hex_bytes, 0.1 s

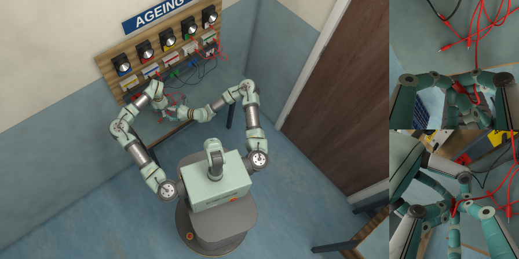R -214 1346 803, -93 25 27, 29 95 13, 7, tips 0 -13 147, 8 6 146, -9 6 147. L -238 1360 808, 0 100 0, 58 0 81, 10, tips 0 16 133, 9 -8 131, -8 -8 131. Base. Camera 2298, -3 89 45, 100 3 0

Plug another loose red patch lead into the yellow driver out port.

800800800800800800FFF800800800800800800800800800800800800800800800DAC80082A8008357E88057CE7E8804800800800
